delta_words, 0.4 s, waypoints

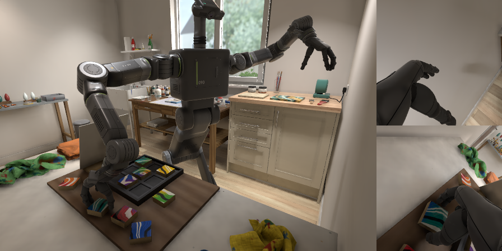R -296 434 522, 0 100 0, -96 0 29, 68, tips 15 5 125, 23 88 125, 6 88 126, -10 40 66, -21 39 60. L 588 39 942, 0 100 -1, -49 1 87, 96, tips 15 12 123, 21 -106 124, 4 -106 125, -13 -107 122, -28 -104 102. Base. Camera 470, -1 31 95, 100 2 0

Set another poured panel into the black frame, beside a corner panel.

R right 1 tipaway 0 close 13t500510500i500495500m500495500l500500500 L right 0 tipaway 0
